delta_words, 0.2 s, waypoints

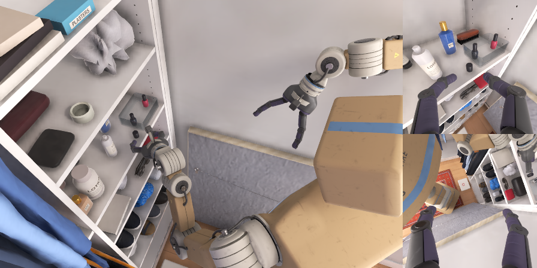R 226 640 492, -40 90 -18, -72 -19 66, 126, tips 0 -74 146, 0 74 147. L -206 796 562, -51 50 70, 81 0 59, 51, tips 0 34 146, 0 -34 147. Camera 2033, 0 81 59, 100 0 0

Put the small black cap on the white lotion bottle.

R right 0 tipaway 0 L left 16 down 24 away 24 tipaway 0 close 12t500494500i500507500
